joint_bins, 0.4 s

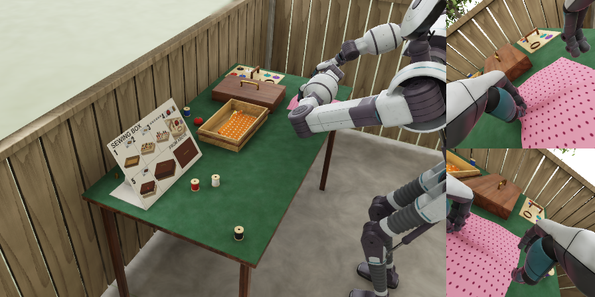R joints 86 95 -85 116 54 -36 47, 569 -548 76, 0 3 -100, 100 -10 -1, 52, tips 21 22 153, 30 94 155, 5 94 155. L joints 85 -6 -87 90 22 -94 86, 590 -348 38, 0 -1 -100, -100 9 0, 0, tips 21 -52 153, 31 -64 155, 5 -61 154. Torso joints 451. Base. Camera 118 1625 1158, 36 -73 -58, -89 -45 1

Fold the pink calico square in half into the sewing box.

128 128 128 128 128 128 128 112 128 128 128 128 128 128 128 128 128 143 126 125 132 143 124 135 0 128 128 128 128 128 128 128 128 128 128 128 128 128
